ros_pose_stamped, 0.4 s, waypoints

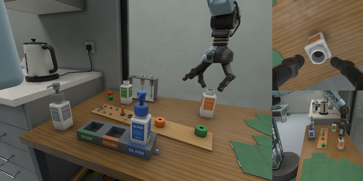R 823 -317 162, 1 0 -100, 50 87 0, 51, tips 0 -38 175, 30 125 157, 0 36 178, -30 124 158. Base. Camera 130 -193 339, 89 33 -32, 35 -94 0
pose: {position: {x: 0.8230, y: -0.3174, z: 0.1618}, orientation: {x: 0.259, y: 0.966, z: 0.002, w: 0.002}}
gripper: {position: 0.0515}
thumb: {thumb_x: 0.0000, thumb_y: -0.0385, thumb_z: 0.1754}
index: {index_x: 0.0303, index_y: 0.1248, index_z: 0.1568}
middle: {middle_x: 0.0000, middle_y: 0.0363, middle_z: 0.1777}
ring: {ring_x: -0.0303, ring_y: 0.1239, ring_z: 0.1578}
base: {forward: 0.0000, left: 0.0000, turn_left: 0.000}

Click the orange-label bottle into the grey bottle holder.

pose: {position: {x: 0.8210, y: -0.3147, z: 0.1410}, orientation: {x: 0.259, y: 0.966, z: 0.001, w: 0.002}}
gripper: {position: 0.0521}
thumb: {thumb_x: 0.0000, thumb_y: -0.0389, thumb_z: 0.1755}
index: {index_x: 0.0303, index_y: 0.1255, index_z: 0.1560}
middle: {middle_x: 0.0000, middle_y: 0.0361, middle_z: 0.1777}
ring: {ring_x: -0.0303, ring_y: 0.1248, ring_z: 0.1573}
base: {forward: 0.0001, left: 0.0000, turn_left: 0.000}
